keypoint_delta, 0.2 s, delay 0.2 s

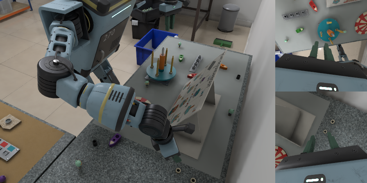R 131 640 406, 41 91 8, 18 1 -98, 42. L 165 478 1036, 4 100 -6, -78 -1 -63, 20. Base. Camera 1549, 0 66 75, 100 0 0

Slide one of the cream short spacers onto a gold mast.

R511541496525495484506494483 L589477543488497495504497461 B500500500
